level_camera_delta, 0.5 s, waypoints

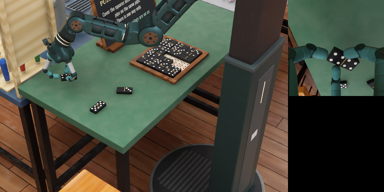R -308 1109 1440, 0 100 -1, 96 0 27, 34, tips 0 -25 136, 21 12 137, -22 13 137. Base. Camera 1168, 0 64 77, 100 0 0

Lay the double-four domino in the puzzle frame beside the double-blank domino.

R646487627499534496485t500500500i496498498m504498498 B500500500
